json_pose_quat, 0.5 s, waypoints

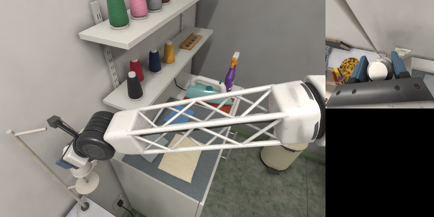R 712 -900 355, 47 -61 -64, -79 -61 0, 51. Camera 691 -476 825, -47 -54 -69, -73 69 -4
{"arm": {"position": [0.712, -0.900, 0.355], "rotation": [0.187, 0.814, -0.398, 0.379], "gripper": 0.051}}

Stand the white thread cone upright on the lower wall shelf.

{"arm": {"position": [0.578, -0.824, 0.387], "rotation": [0.198, 0.800, -0.427, 0.373], "gripper": 0.042}}
